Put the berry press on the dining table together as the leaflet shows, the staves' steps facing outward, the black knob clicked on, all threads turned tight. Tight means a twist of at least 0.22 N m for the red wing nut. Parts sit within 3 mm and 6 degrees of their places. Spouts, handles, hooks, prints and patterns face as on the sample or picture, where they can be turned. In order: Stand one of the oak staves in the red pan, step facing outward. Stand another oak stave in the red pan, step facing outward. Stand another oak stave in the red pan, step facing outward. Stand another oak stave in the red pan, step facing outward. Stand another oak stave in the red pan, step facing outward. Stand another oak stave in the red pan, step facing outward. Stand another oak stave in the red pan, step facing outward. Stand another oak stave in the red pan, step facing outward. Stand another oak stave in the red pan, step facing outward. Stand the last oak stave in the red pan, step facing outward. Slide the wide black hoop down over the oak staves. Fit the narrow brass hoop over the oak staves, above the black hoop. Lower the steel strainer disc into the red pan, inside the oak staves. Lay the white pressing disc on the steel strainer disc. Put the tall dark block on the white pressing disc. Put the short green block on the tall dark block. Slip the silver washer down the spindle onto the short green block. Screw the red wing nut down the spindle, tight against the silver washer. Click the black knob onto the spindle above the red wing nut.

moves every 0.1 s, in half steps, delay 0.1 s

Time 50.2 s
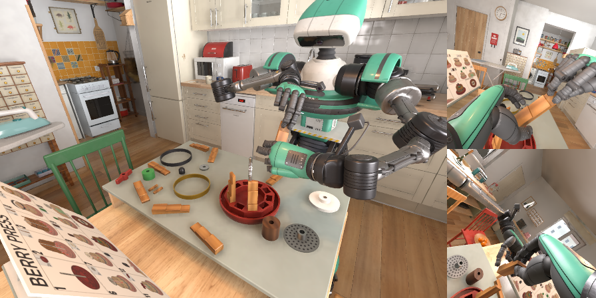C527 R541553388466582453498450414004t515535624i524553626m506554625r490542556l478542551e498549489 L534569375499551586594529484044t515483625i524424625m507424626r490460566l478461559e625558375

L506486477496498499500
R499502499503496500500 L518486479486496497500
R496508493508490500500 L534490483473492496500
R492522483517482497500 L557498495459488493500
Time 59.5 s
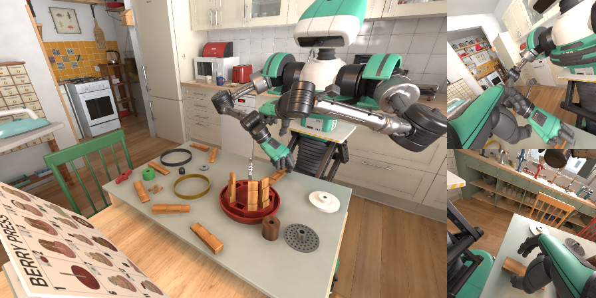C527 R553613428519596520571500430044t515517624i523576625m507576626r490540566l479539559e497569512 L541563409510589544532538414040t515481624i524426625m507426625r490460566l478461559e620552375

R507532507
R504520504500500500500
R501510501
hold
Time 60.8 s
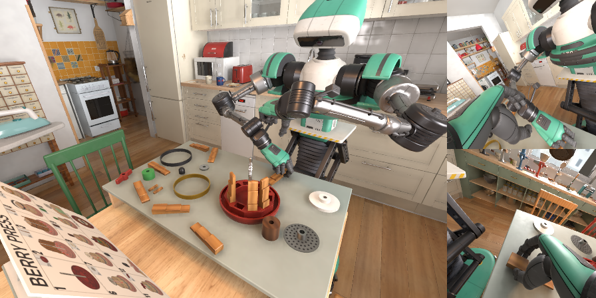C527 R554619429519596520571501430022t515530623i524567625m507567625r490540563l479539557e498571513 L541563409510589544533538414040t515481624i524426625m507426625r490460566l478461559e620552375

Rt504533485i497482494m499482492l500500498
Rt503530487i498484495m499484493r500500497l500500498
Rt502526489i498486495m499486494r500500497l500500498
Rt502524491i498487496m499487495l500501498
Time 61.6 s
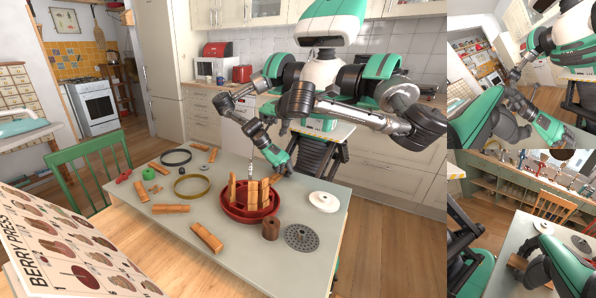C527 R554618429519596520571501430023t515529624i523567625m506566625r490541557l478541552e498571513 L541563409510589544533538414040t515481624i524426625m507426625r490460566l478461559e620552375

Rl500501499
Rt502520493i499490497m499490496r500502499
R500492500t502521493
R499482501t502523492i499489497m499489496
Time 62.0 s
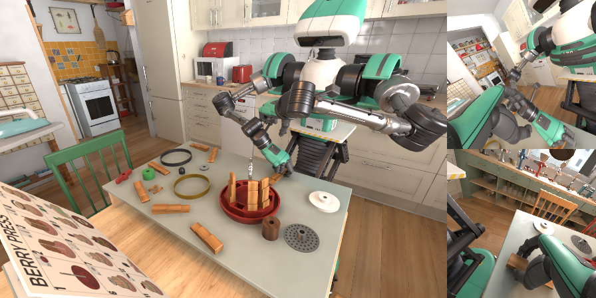C527 R554618429519596520571501430023t515529624i524566625m507566625r490542556l478542551e498571513 L541563409510589544533538414040t515481624i524426625m507426625r490460566l478461559e620552375

R497468503494496500500
R493460507487492501500 L500498503
R487456513475484503500 L496500513
R482456518463478503500 L490502524e493496501
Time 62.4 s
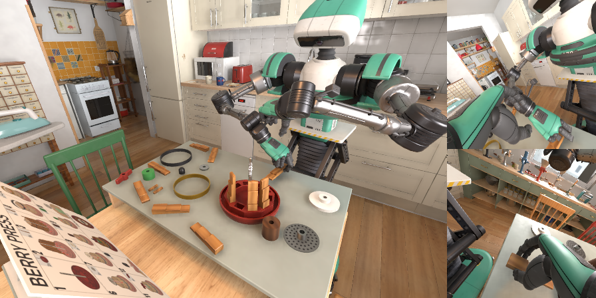C527 R553612430518597515574497433023t515529624i524566625m506566625r490543556l478542551e497569515 L541563409510589544533538414040t515481624i524426625m507426625r490460566l478461559e620552375

R476460524453472504500 L480508542
R470468527448466504500 L473510558
R469472528445464504500 L471516565
R467472527443464505500 L476518558
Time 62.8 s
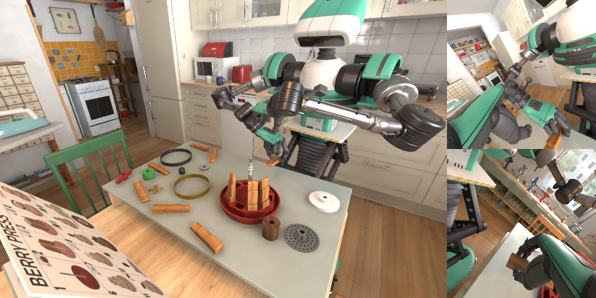C527 R548604434515598485587480454023t515529624i524566625m506566625r490543556l478542551e496567527 L537565418511589544532538414040t515481624i524426625m507426625r490460566l478461559e617552376

R467472527443464505500 L484516541
R467474527443464505500 L493512524
R467476524443464505500e511486554 L499506510
R467476524445464507500
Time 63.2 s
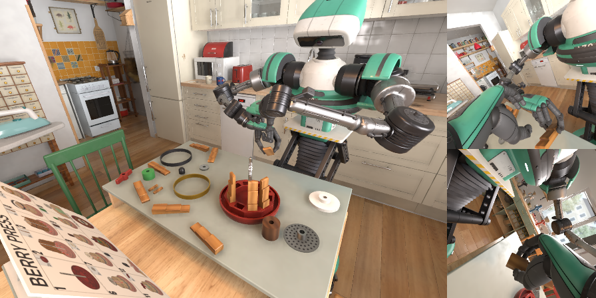C527 R541598438520585452595471488023t515529624i524566625m506566625r490543556l478542551e498565542 L534568426511589544532538414040t515481624i524426625m507426625r490460566l478461559e613555378

R469478520449466505500 L500500500
R473482518456472504500 L500500500
R482488513469480503500
R490492507480488503500
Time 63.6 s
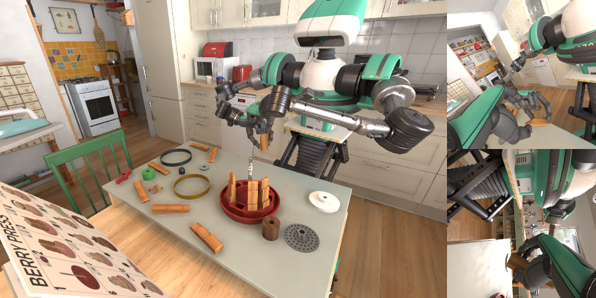C527 R535593442530566431595476518023t515529624i524566625m506566625r490543556l478542551e500563549 L534568426510589544533538414040t515481624i524426625m507426625r490460566l478461559e613555378

R496496501490492501500
R497498500
hold
hold
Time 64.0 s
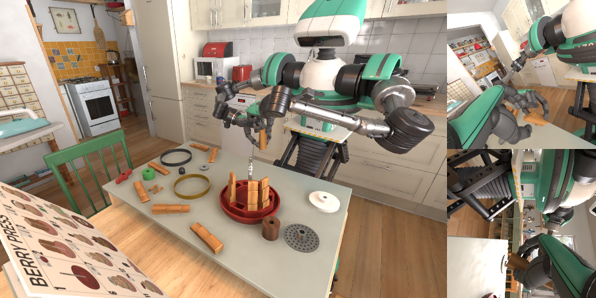C527 R535592442533562428594478524023t515529624i524566625m506566625r490543556l478542551e500563550 L534568426510589544532538414040t515481624i524426625m507426625r490460566l478461559e613555378

L501508507500502500500t500495500i500505500m500505500
L503516511501504501500
L503524514t500495500i500505500m500506500e501506501
L503526514500502500500t500496500i500506500m500506500
L504524513500502500500t500496500i500505500m500506500
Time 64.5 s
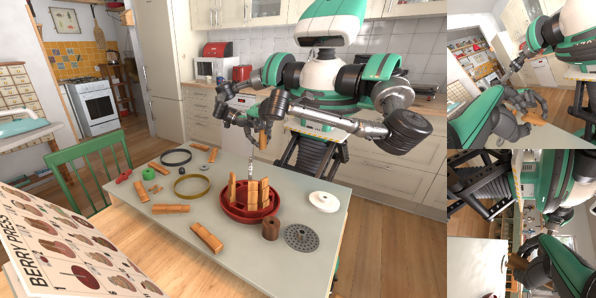C527 R535592442533562429594478524023t515529624i524566625m506566625r490543556l478542551e500563550 L534571428511589544531539413030t515476624i524431625m507431626r490460566l478461559e613556378

L503518511t500496500i500506500m500506500
Lt500496500i500506500m500506500
L500502503t500496500i500506500m500506500
L500500500t500496500i500506500m500506500
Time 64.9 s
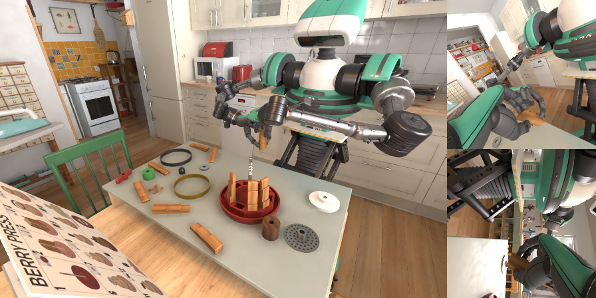C527 R535592442533562429594478524023t515529624i524566625m506566625r490543556l478542551e500563550 L534575430511589544530539413019t515472624i524438626m507438626r490460566l478461559e614558378

Lt500495500i500506500m500506500
Lt500495500i500506500m500506500
Lt500495500i500506500m500506500
Lt500496499i499503499m500503499
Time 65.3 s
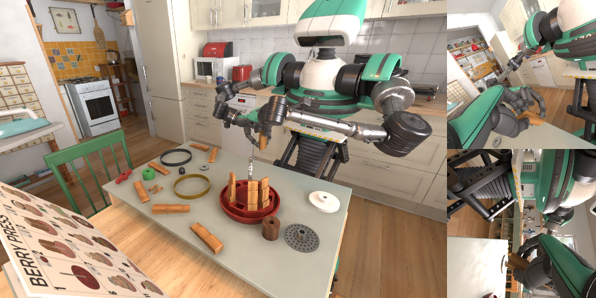C527 R535592442533562429594478524023t515529624i524566625m506567625r490543556l478542551e500563550 L534575430511589544530539413007t515467625i524445626m507445626r490460566l478461559e614558379

Lt501487496i498506497m499506496r500500498l501500498
Rt501517495i499491498m500492497 Lt502479492i497509496m499509494r500500497
Rt500506498i500497499m500497499 Lt503477491i498510495m499510494l501500497
Rt500499500i500501500m500501500 Lt503477491i498512495m499512494r500500497
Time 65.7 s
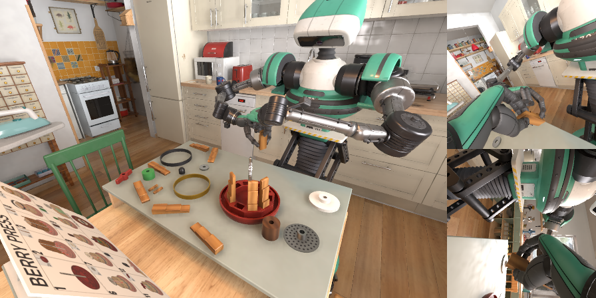C527 R535592442533562429594478524023t515529624i524567625m506567625r490543556l478542551e500563550 L534575430511589544530539413004t515466624i523446626m507446625r490460564l479461558e614558379

Rt500499500m500501500 Lr500500497l500500498
Rt500499500i500502500m500502500 Lr500500497l500500498
Rt500498500i500502500m500502500 Lt502477491r500500497l500499498
Rt500493500i500506500m500506500r500499501l500499501
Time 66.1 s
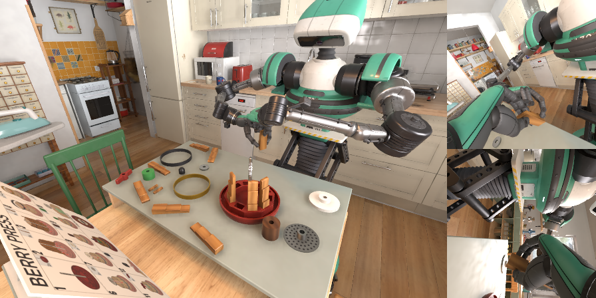C527 R535592442533562429594478524027t515527624i524568625m507569625r490543556l478542551e500563550 L534575430511589544530539413003t516465624i525447625m508447626r490460561l479460555e614558379

Rt500491500i500508500m500507500r500499502 Lr500499497l500499498
Ri500507500r500498506l501498505
Ri500503500r500499504l500499503
Rr500497504l501499506 Lr499499499l500499498
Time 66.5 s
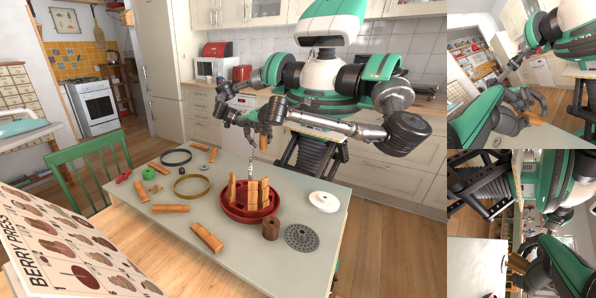C527 R535592442533562429594478524042t515519624i524576625m507575625r490542558l478541553e500563550 L534575430511589544530539413003t515465624i525447625m508446626r491459558l479459553e614558378

Rr500498503
Rr500499503l501499504
R499496504l500500502 Lt503477491r500499499
R496492510r500500502l500500501
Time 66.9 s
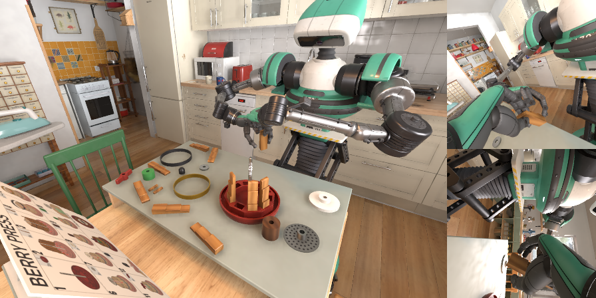C527 R535592442533562429594478524044t515517624i524577625m507576625r491539563l479539558e500563550 L534575430511589544530539413003t515465624i525447625m508446626r490458557l478458551e614558378

R491486517500502500500r500501502
R489480523501504499500 L499498499
R482476524508514497500 L493498493497494500500
R473474521516524493500 L485500484493486499500
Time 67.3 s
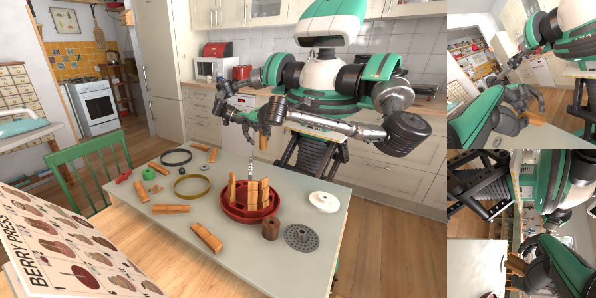C527 R533589445532562428595478523044t515517624i524577625m507576625r491540566l479539559e501560553 L534575430511589544530539413003t515465624i525447625m508446626r490458556l478458551e614558379

R466476514523538489500 L466504469487474496500
R463478508528548486500 L448506453482462496500
R459480504531554486500 L431510439476450493500e494464491
R456480501534558486500 L420514430472440491500
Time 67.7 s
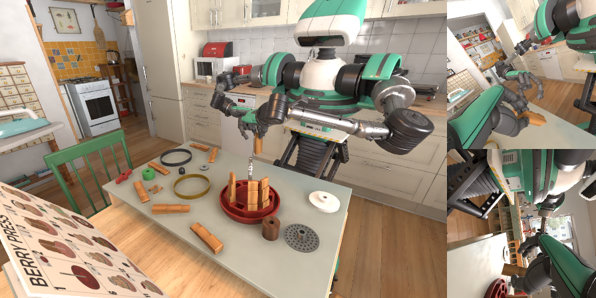C527 R526585448519571432595470495044t515517624i524577625m507576625r491540566l479539559e503549561 L528576424507592538545531417003t515465624i525447625m508446626r490458556l478458551e614555378

R458482500535558485500 L413516426469434491500
R456480498534558483500 L410516426466434491500
R456480498533558485500 L418516429468438493500
R456480498533560485500 L428516433470442493500e466456514
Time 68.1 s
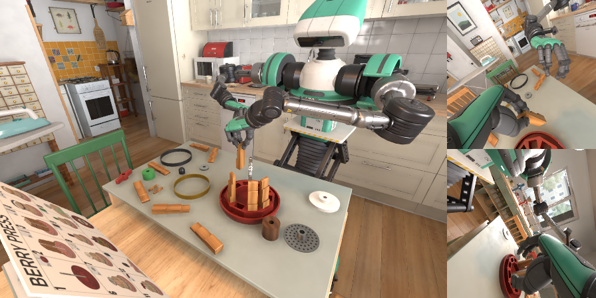C527 R516582449502585447580467450044t515517624i524577625m507576625r491540566l479539559e505540566 L510580408501598519579511440003t515465624i525447625m508446626r490458556l478458551e609547378

R456480498535560485500 L451516445476454496500e479462510
R456482496535560485500 L473514456483466497500e489476506
R456482496534560483500 L494512472490480499500
R453482496534558483500 L506506486
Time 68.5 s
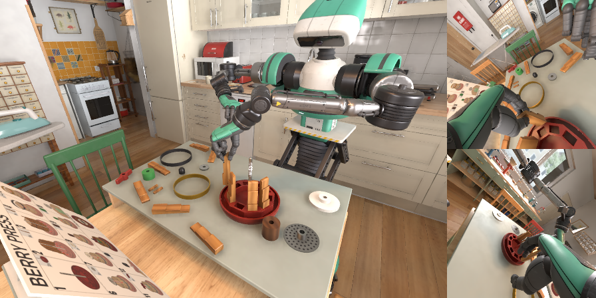C527 R507578450494595471548477415044t515517624i524577625m507576625r491540566l479539559e505540566 L500583396502600503595499468003t515465624i525447625m508446626r490458556l478458551e604540380

R458484497531554486500 L509504494497498500500
R463486497528546489500 Lt504477491i496511496m497513493r500499500
R473490498520532492500
R486494500511520494500
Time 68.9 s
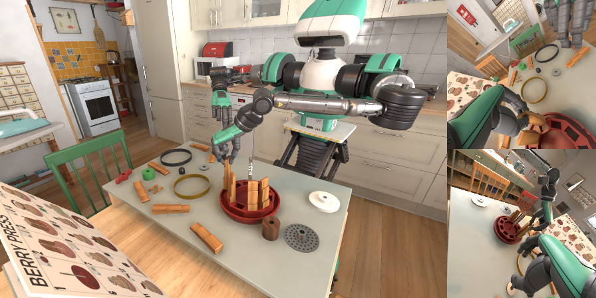C527 R498575450497600494511494401044t515517624i524577625m507576625r491540566l479539559e500546558 L500584394502600501596498472003t516465624i525447626m507447626r490458556l478458551e605540379

R494498500506510497500 Li497512495m501511494
R499500501503504500500
hold
hold
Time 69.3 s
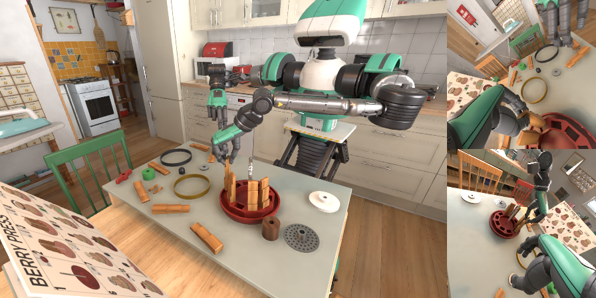C527 R496575450500600500501500400044t515517624i524577625m507576625r491540566l479539559e499548555 L500584394502600501596498472003t517465624i524446626m508448625r490457556l478458551e605540379

hold
R500498500 L507500496500506503500t500477491
L513500493501512504500
L516502490503514506500
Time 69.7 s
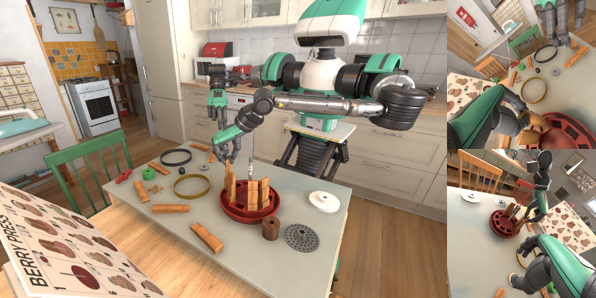C527 R496575450499600500501500400044t515517624i524577625m507576625r491540566l479539559e499548555 L501584393501600501595499469003t518466624i524446626m509448625r490457556l478458551e606540379

L513502490503514506500
L509502494
L504500499501504501500
hold
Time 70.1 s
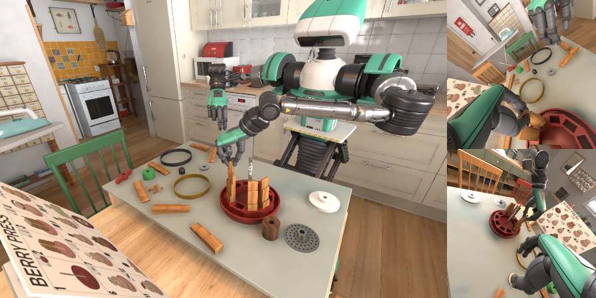C527 R496575450499600500501500400044t515517624i524577625m507576625r491540566l479539559e499548555 L503585392498600502592503462003t518466624i524446626m509448625r490457556l478458551e609543378

hold
hold
L501502499t499477491
L500504500497500500500
L500506500
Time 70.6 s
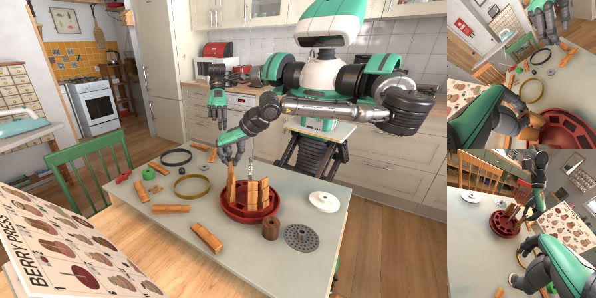C527 R496575450499600500501500400044t515517624i524577625m507576625r491540566l479539559e499548555 L503585392498600503592503462003t517466624i524446626m509448625r490457556l478458551e609543378

L500506500
L500506500
L500506500
L501506501
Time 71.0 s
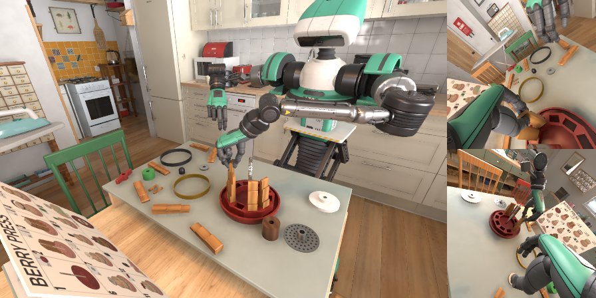C527 R496575450499600500501500400044t515517624i524577625m507576625r491540566l479539559e499548555 L503587392498600502592503461003t517466624i524446626m509448625r490457556l478458551e609543378

L501506501
L500504500
L500504500
Lt499477491i498511496
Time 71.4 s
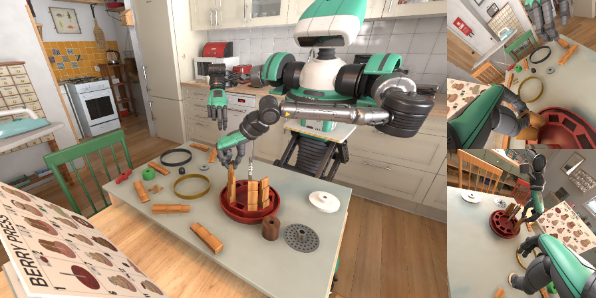C527 R496575450499600500501500400044t515517624i524577625m507576625r491540566l479539559e499548555 L503588392498600502592503462003t517466624i524446626m509448625r490457556l478458551e609544378

hold
hold
L501504499
L500510500
L500518500
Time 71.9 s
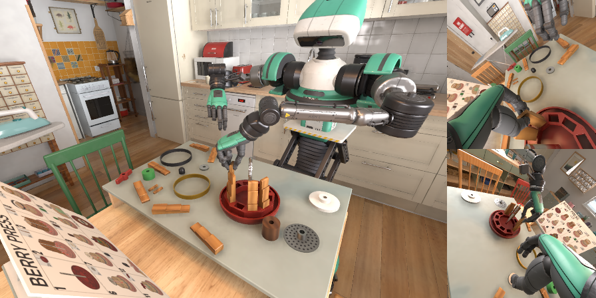C527 R496575450499600500501500400044t515517624i524577625m507576625r491540566l479539559e499548555 L503589392498600502592503462003t517466624i525447626m509448625r490457556l478458551e609544378

L500522500
L500520500
L500514500
hold
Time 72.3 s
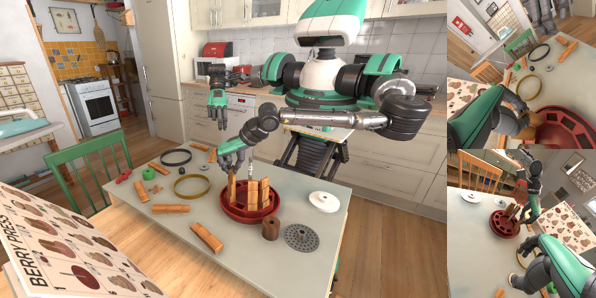C527 R496575450499600500501500400044t515517624i524577625m507576625r491540566l479539559e499548555 L503593392498600502592503462003t517466624i525447626m509448625r490457556l478458551e609546378

hold
hold
R487506499500504500500t500502500i500498500m500498500 Lt498482494i497507497m497508496
R472512500500508500500t501505500 Lt499494498i499503499m499503499
R449522500500512500500t501516498i499493499m499492498r499500498l500500498 Lt500501500i500499500m501500500
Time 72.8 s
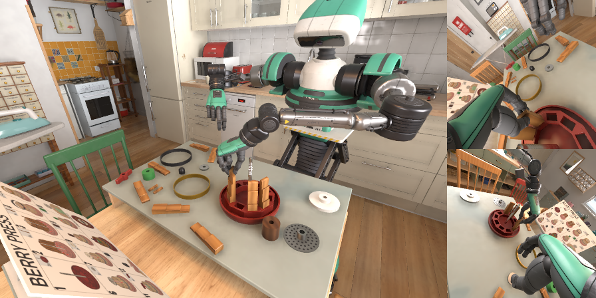C527 R494575450499600500499500400043t515518624i524576625m507575625r491540566l479539559e499548555 L503593392498600502592503462004t517466624i525446626m508448625r490457556l478458551e609546378

R426530500500516500500t500502500i500499500m500498500r499500500l500499500 L500502500t500501500i501499500m501499500
R407538500500522500500t500497500m500501500l500500501e497506492 L500494500t500501500i500498500m501498500
R394542498500526500500t500492501i500502501r500500501e496508490 L500484500t500502500i500497500m500497500
R388544498500528500500t500496501 L497466503503500500500t500505499i500493499m500493499r500501501l500501501
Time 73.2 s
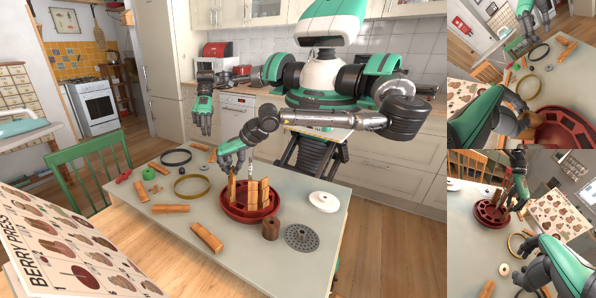C527 R478582450500600500486500401036t515522624i524574625m506573625r490540566l478539559e499549555 L503592392498600502592502461008t517468625i525444626m509446626r490457556l478458551e609546378

R388546501499528501500 L493454510507500501500t499510499i499488499m499487499r500502504
R388546501500528503500 L483442523511496503500t498513500i499484500m499483500r500501503l501502505e487478504
R385546501500526503500 L472438537518494504500t498511500i499487500m498486500r500501507l501501504e480480508
R387544500499526501500 L459438552527490507500t499505500r500501505e472490514
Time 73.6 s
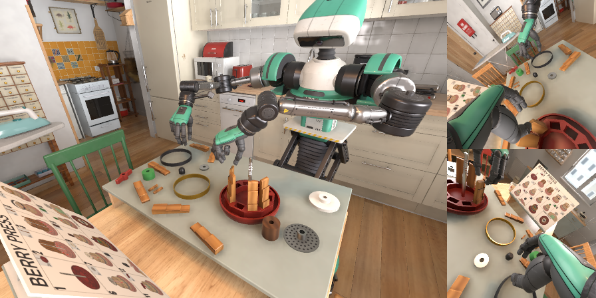C527 R455591450500600500467500405039t515520625i523574626m506574625r490540566l478539560e497553550 L501582395496600507593506463034t516479624i524430626m508431625r490459559l479460554e608543378

R387546500499528501500 L449442562535488510500t499500500r500501505l501502503e466500520
R387546500500528503500 L445444569538488510500l500501503
R390544500500526503500 L446448568537488511500r500500502
R405542498500524503500 L453462561531490509500
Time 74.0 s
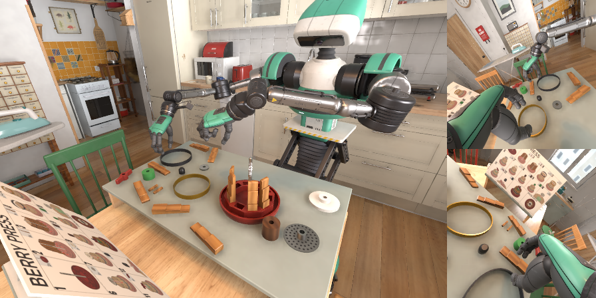C527 R432601451500600500450500413039t515520625i523574626m506574625r490540566l478539560e495559539 L490570409489595530595520474040t515481624i524426625m507426625r490460565l479462558e601542382

R422536498500520503500 L462474549524492507500l500500501
R451528498500512503500 L474488534517494506500
R472516500500506503500 L487498521
R487506499500504503500 L496500510504498501500
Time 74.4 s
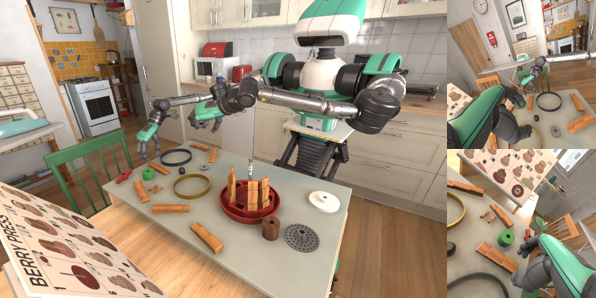C527 R418608451500600500441500420039t515520625i523574626m506574625r490540566l478539560e494561527 L482566418483588544595527483040t515481624i524426625m507426625r490460566l478461559e596545386

R496502499
hold
R500500500500500500500
hold
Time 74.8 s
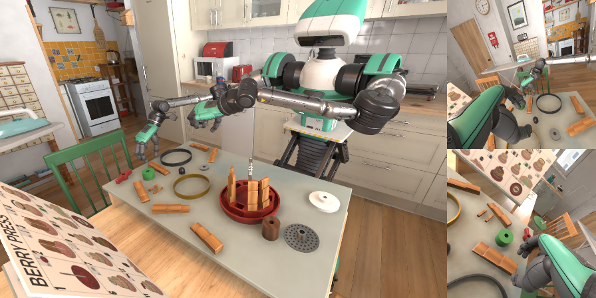C527 R417609450499600500439499420039t515520625i523574626m506574625r490540566l478539560e494561526 L482566419482588545595528483040t515481624i524426625m507426625r490460566l478461559e596545387

R500498500
hold
hold
hold
R500498500
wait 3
R503510500
R503524500
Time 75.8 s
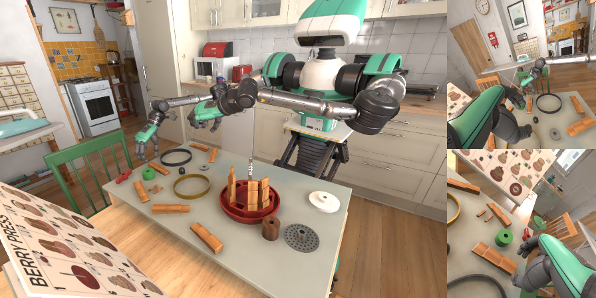C527 R417609450500600500439500420039t515520625i523574626m506574625r490540566l478539560e494561525 L482566419482588545595528483040t515481624i524426625m507426625r490460566l478461559e596545387

R504536501
R501538501
R501532501
R500522500
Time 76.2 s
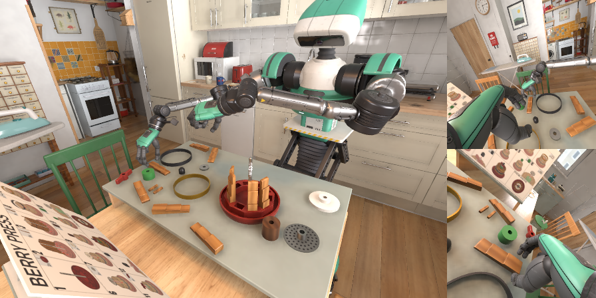C527 R417615451500600500439500420039t515520625i523574626m506574625r490540566l478539560e494563525 L482566419482588545595528483040t515481624i524426625m507426625r490460566l478461559e596545387

hold
R501502499
hold
hold
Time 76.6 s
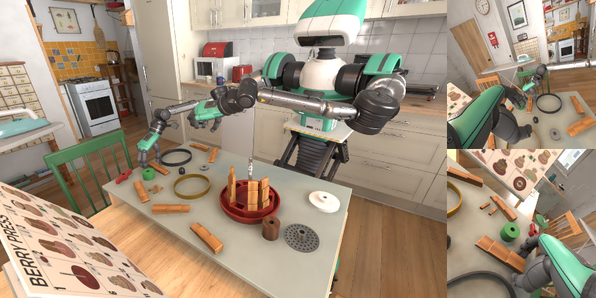C527 R417618450500600500439499420039t515520625i523574626m506574625r490540566l478539560e495565524 L482566419482588545595528483040t515481624i524426625m507426625r490460566l478461559e596545387

Rt500504500i500497500m500498500
Rt500506500i500494500m500492500
Rm500491500
Rt500505500i500494500m500495500
Rt500505500i500495500m500497500
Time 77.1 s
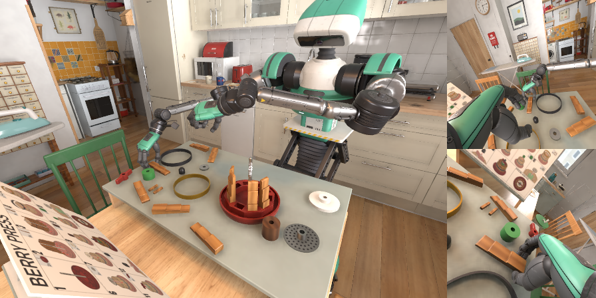C527 R417618450500600500439500420029t515525625i523569626m506568625r490540566l478539560e495565524 L482566419482588545595528483040t515481624i524426625m507426625r490460566l478461559e596545387

Rt501518495i499491498m499492497r500500499l501500499
Rt504535486i498483494m499484493r500500497l501500497
Rt505538482i498481492m499482491
Rt503531487i498484494m500485493r500500497l501500497
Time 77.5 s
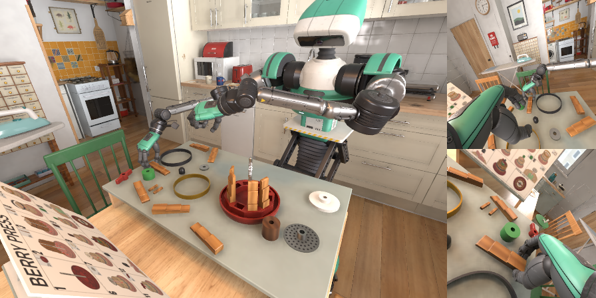C527 R417618450500600500439500420023t515528624i523566626m506566625r490540565l479539559e495565524 L482566419482588545595528483040t515481624i524426625m507426625r490460566l478461559e596545387

Rt503528489i498484495m499484494r500500497l501500497
Rt502525491i498486496m499487495
Rt502522493i498488497m499488496r500500497l500500498
Rt502519494i498489497m500490497r500501497l500500498
Rt501516495i499491497m500491497l500500498
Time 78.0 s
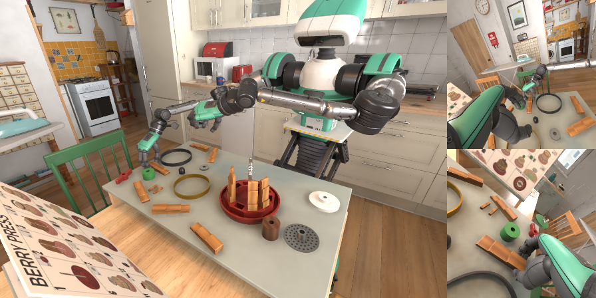C527 R417618450500600500439500420022t515528624i524566625m506566625r490540560l479539555e495565524 L482566419482588545595528483040t515481624i524426625m507426625r490460566l478461559e596545387

Rt501513497i499492498m500493498r500501498l500501498
Rt501512497i499493498r500501498
Rl500501499
Rt501514496r500501499l500501499
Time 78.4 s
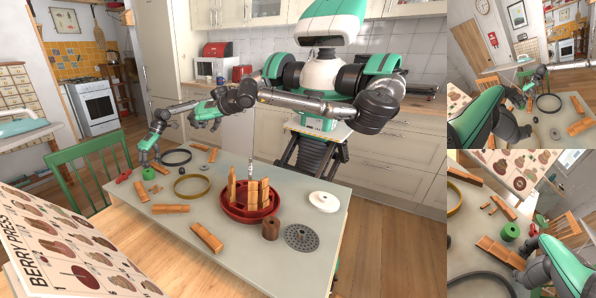C527 R417618450500600500439500420023t515527624i524565625m506565625r490541558l479540552e495565524 L482566419482588545595528483040t515481624i524426625m507426625r490460566l478461559e596545387

Rt501515496i499493498r499501499
R501498501t501516496i499492498m500492497l500501499
R501490501t501517496r500501499
R501480501500500497500m500491497r500501499
R510468496499500493500t501517495
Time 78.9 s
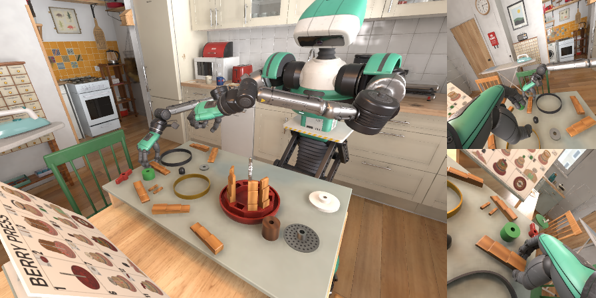C527 R417618451500600500439500420023t515527624i523565625m507565625r490542556l478542551e495564525 L482566419482588545595528483040t515481624i524426625m507426625r490460566l478461559e596545387

R524458493497500483500t501515496m499492497
R547452487493500467500t501514496i499493498m499493497
R564452485490498453500t501513496
R581458479487498442500t501512497m500494498
